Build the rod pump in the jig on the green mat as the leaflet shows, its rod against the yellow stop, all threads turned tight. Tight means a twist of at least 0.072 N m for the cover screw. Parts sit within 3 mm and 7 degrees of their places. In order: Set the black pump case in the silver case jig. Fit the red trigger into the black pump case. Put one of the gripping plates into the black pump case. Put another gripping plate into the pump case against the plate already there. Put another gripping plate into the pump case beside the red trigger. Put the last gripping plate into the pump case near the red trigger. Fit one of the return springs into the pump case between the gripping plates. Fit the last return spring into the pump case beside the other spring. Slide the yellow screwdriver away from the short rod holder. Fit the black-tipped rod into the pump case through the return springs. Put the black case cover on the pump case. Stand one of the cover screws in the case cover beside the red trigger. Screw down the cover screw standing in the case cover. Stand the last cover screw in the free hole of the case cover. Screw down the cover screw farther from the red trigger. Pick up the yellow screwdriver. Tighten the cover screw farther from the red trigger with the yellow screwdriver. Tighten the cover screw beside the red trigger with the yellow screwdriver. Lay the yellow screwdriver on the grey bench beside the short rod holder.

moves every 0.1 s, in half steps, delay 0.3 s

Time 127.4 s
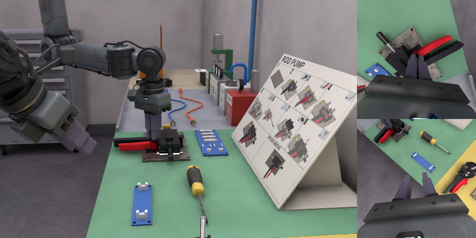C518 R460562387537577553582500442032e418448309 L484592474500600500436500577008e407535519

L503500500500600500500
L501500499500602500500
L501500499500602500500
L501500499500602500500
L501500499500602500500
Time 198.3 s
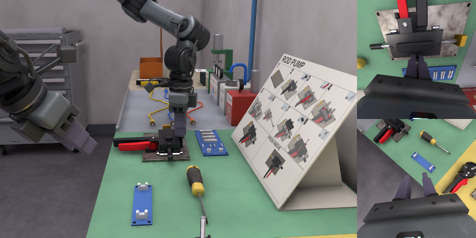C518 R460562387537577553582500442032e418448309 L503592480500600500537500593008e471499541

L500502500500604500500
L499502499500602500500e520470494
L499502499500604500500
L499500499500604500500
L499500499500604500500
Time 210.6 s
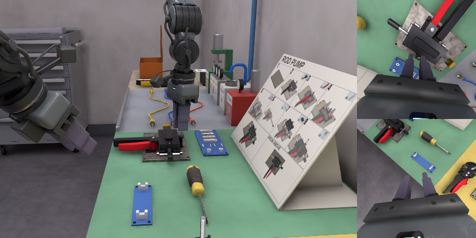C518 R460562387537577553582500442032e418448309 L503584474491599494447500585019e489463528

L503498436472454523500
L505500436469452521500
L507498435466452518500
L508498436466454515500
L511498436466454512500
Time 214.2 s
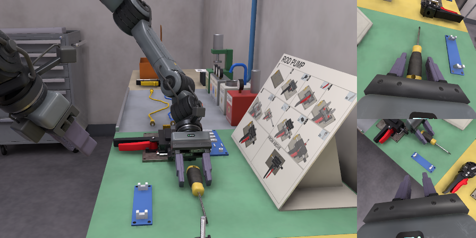C518 R460562387537577553582500442032e418448309 L511600422508554416400500490052e466510522

hold
L503498500
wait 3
L499500501500502500460
L500500500500502500460
L500500500500500500460
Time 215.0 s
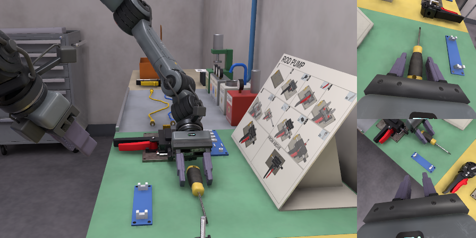C518 R460562387537577553582500442032e418448309 L512599422508554416400500490052e466510522

hold
L500502500500500500460
L500502500500500500490
L500502500500500500490
L500502500500500500490
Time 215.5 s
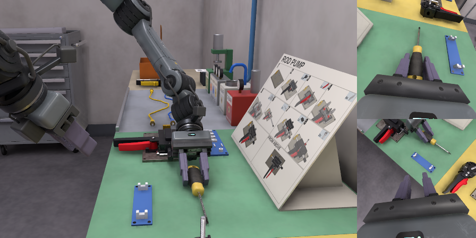C518 R460562387537577553582500442032e418448309 L511599422507554416400500491036e467509522

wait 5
L500470500
L500442503503496500500
L503436514510486501500
L504448528518476504500
L501458540526464508500
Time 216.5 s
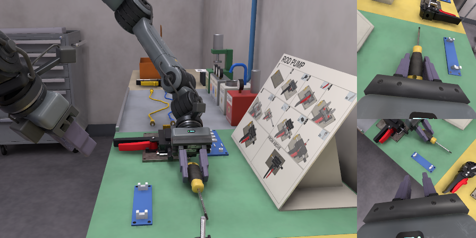C518 R460562387537577553582500442032e418448309 L511593422509555417401500490036e468507527

L501466548531456511500
L501468554533452512500
L500468555532452516500
L497470555532452522500e507494498
L497470555529450525500
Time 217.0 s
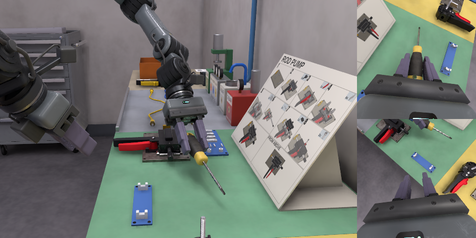C518 R460562387537577553582500442032e418448309 L512582434529575441410500456036e469501542

L496468554528450526500
L493468554526450528500
L491468553522450532500e531478450
L487466551519452535500e546450455
L489466553516452535500e553428465
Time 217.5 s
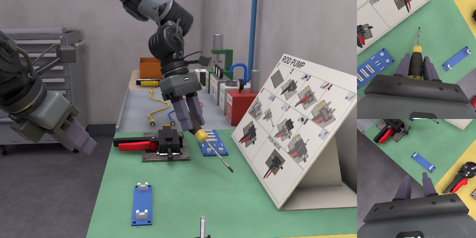C518 R460562387537577553582500442032e418448309 L511573449529593478440500420035e472500537

L487466551514450538500e553410479
L486464550509448539500e545406490
L486462547507450539500e531416502
L484462546502450541500e520430514
L483462544498450540500e512440525
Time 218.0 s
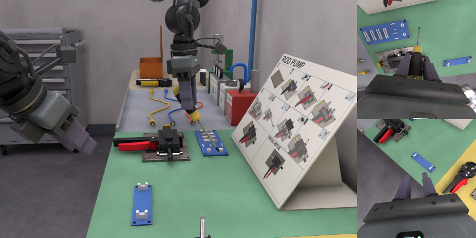C518 R460562387537577553582500442032e418448309 L508563463502600499483499401035e484480530

L484460543494450538500e505448535
L487460540491450538500e498454542
L490464537488454536500e493462548
L492472531488458530500e487472548
Re494502500 L493496519492474517500e495484528
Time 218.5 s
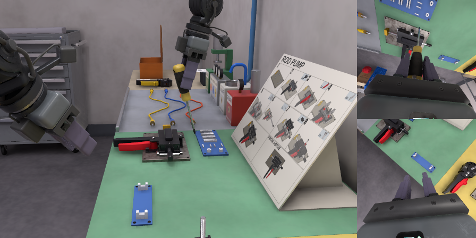C518 R460562387537577553582500442032e418448309 L504552475468594490530500405035e487464539

L497520506496490507500e502492504
L499522499e503496494
L503510500e500496497
Le501496499
hold
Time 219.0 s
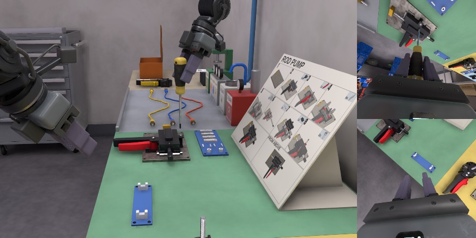C518 R460562387537577553582500442032e417448309 L503552479458587477549501413036e486460545

L499500499
hold
hold
hold
L500506500
L499512499499498499500
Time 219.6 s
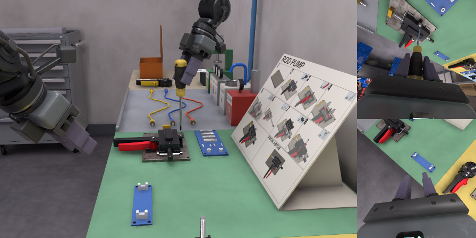C518 R460562387537577553582500442032e417448309 L503553479458588477549500413036e486460544

L499514499
L500510500
L501510499
L501508499
L500504500
hold
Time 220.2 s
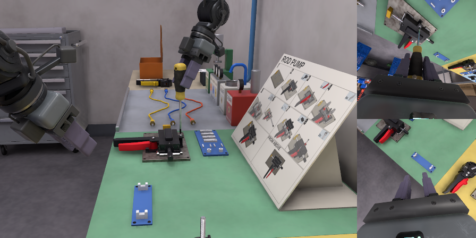C518 R460562387537577553582500442032e417448309 L503556479459588476550500413036e485462544

hold
L500502500500514497500
L500502500500530497500
L501502499500534500500
L501502499500534500500
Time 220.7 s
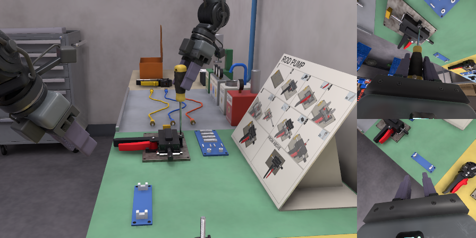C518 R460562387537577553582500442032e417448309 L503556479458588477546499411036e486461543

L500502500500536497500e516476452
L500502500500536497500e513464449
L500502500499534499500
L500502500500534500500
L500502500500534500500
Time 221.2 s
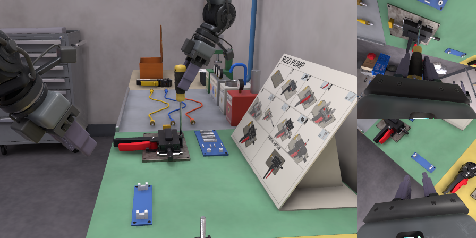C518 R460562387537577553582500442032e417448309 L503556479452588493515500401036e490455529

L500500500500534500500
L500500500499534499500
L500500500499534499500
L500500500500534500500
L500500500500534500500
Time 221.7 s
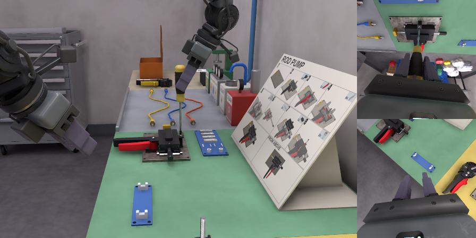C518 R460562387537577553582500442032e417448309 L503556480453588508482499402035e491452517

L500500500500536500500
L500500500500534500500
L500500500499520499500
L500500500499508499500
hold
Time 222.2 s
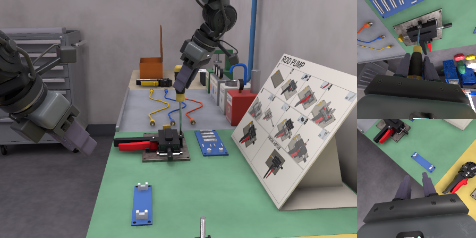C518 R460562387537577553582500442032e417448309 L503556480457588523452499412035e490449506

hold
hold
hold
L501500499500516500500
L501500499500530500500
L500500500500536500500
